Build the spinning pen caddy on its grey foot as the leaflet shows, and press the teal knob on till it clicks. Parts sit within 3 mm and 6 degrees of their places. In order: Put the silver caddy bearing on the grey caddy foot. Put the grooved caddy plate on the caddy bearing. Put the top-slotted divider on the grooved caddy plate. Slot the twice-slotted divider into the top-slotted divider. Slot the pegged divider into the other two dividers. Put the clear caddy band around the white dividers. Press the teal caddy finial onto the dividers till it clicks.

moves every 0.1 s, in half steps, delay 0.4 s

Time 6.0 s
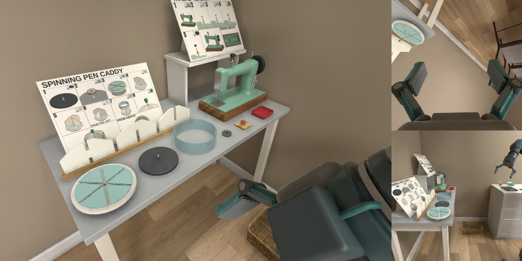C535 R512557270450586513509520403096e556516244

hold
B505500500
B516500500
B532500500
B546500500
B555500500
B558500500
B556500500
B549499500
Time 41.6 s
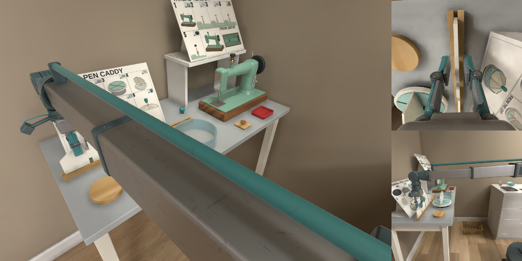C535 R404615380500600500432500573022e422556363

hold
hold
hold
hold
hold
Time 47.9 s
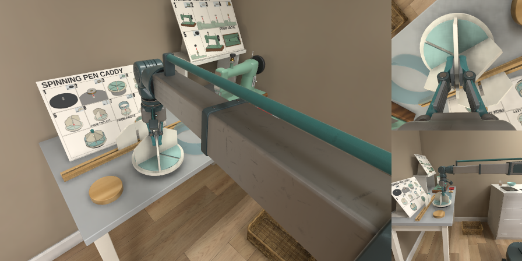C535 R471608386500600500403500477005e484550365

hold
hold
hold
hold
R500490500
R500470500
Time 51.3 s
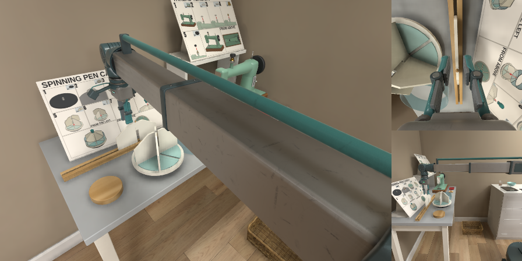C535 R439604412499600500432500573022e453547392

R500536500
R500524500
hold
hold
hold
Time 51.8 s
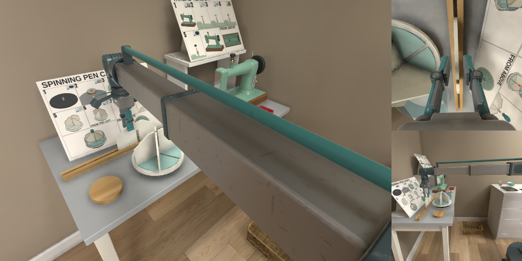C535 R439612412499600500431500573022e453555392

R500502500500500500478
hold
hold
hold
hold
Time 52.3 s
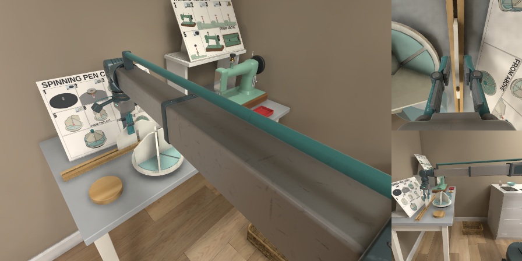C535 R439615412499600500431500573022e453556392

hold
hold
hold
R500482500
R500460500500502500500
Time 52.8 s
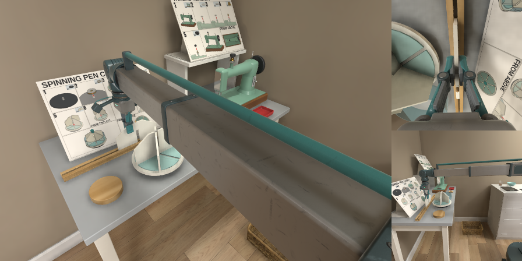C535 R439615412499600500431500573005e453556392

R503430500500510500500
R504410499501522499500
R507406496501534499500
R508410494500542500500
R511416491499546499500
R513420490499548499500
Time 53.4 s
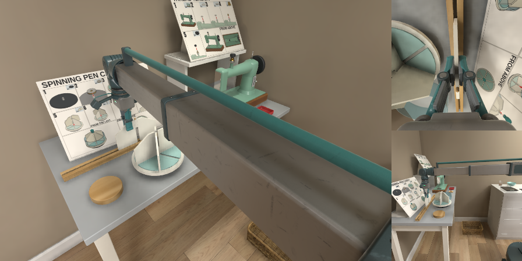C535 R439608412499600500433500575005e454549392

R515422487500550500500
R520426486500550500500
R524428481500552500500
R529432478500552500500
R534438474500550500500
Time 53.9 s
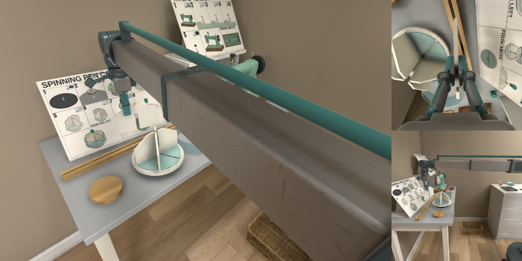C535 R441591411500600500457500590005e455534390

R541446470500550500500
R546458464499550499500
R553474460499550499500
R559494454500548500500
R564514451500544500500
